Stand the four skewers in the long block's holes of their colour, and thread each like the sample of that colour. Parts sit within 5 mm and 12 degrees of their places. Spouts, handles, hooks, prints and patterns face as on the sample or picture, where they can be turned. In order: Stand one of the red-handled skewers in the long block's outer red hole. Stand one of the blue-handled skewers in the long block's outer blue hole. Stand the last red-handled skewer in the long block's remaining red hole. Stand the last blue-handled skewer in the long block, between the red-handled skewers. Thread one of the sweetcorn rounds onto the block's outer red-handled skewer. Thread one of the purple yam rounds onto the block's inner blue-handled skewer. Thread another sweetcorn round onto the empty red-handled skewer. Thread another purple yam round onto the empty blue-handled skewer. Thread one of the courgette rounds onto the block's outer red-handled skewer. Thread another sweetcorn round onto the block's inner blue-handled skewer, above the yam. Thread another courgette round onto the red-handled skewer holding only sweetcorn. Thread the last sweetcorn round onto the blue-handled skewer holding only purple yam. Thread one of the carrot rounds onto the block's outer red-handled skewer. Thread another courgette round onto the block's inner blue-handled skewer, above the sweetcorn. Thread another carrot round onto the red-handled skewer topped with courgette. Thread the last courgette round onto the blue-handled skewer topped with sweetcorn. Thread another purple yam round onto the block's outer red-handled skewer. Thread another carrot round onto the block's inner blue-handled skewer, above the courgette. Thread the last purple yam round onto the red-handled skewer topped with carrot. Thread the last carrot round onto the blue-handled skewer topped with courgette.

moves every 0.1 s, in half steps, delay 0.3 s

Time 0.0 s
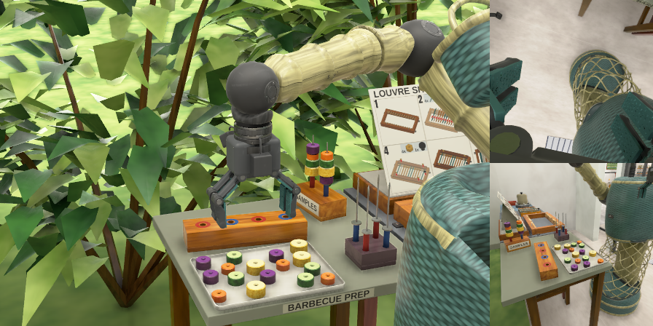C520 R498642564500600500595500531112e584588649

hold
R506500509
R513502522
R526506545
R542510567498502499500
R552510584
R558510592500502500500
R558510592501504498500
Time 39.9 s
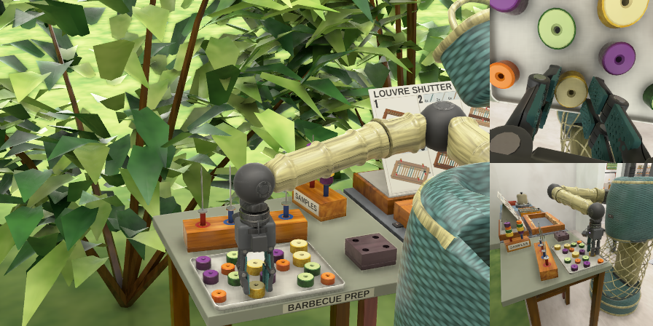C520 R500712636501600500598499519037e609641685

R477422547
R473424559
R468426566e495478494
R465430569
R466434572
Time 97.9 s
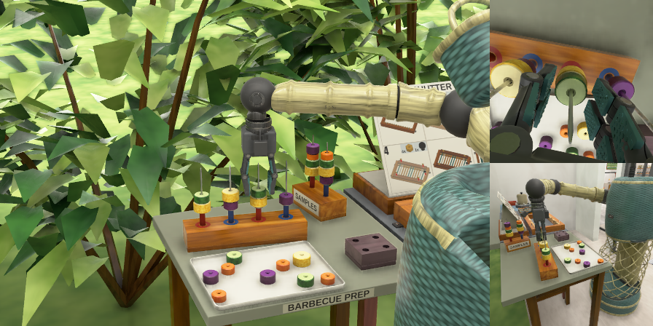C520 R504684708500600499600500508048e623633687

R533498427500524500500
R538524436498534499500
R538538446497538500500
R535542457497538500500
R533544463498538499500
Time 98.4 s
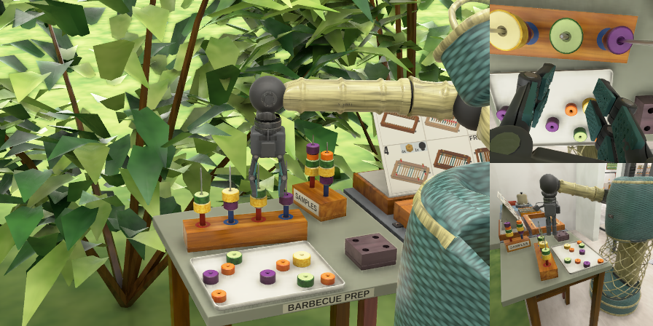C520 R511682691500600501600500490051e632630688

R531544466498536499500
R530548467498536499500
R533550467500536500500
R532554464500536500500e524522505
R532556461498534499500e525528507
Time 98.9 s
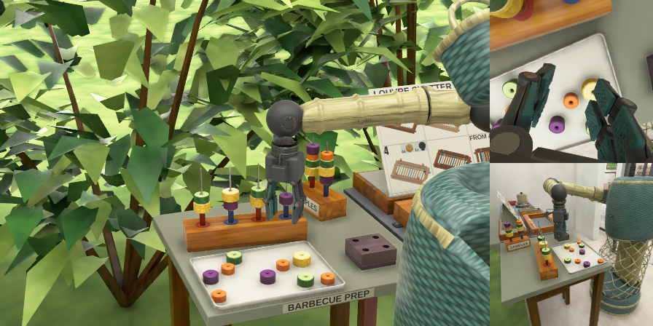C520 R519693681500600501591500459051e639632689

R526544469498524499500
R518530476500514500500
R508516486500506500500
hold
hold
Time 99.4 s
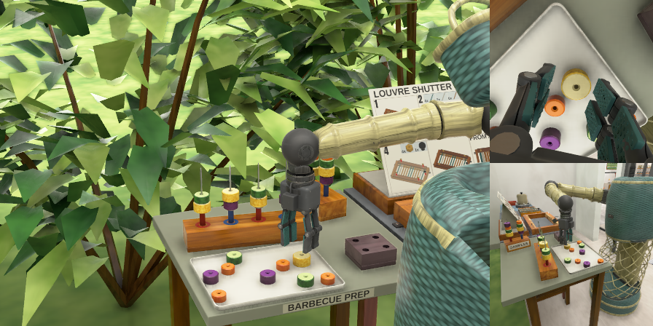C520 R528707672500600501575501434051e646637690

hold
R500506500
R500514500
R500522500
R500526500
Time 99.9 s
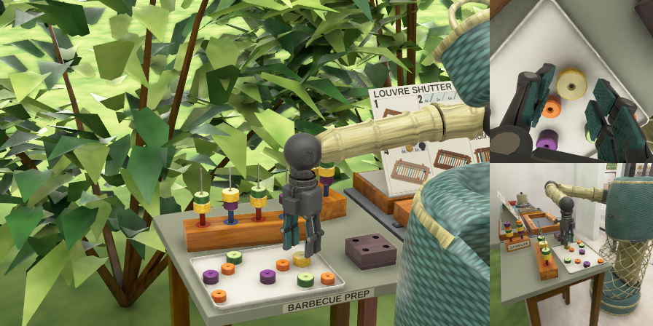C520 R528708671500600500575500434051e646638690

R500518500
hold
hold
R500500497500502500483
hold
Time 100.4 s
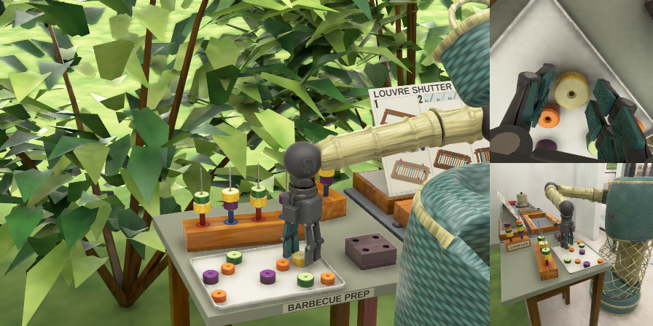C520 R528713672500600500575500434051e646640691

hold
R500500500
hold
hold
R500484500500500500496
R499464502500498500500
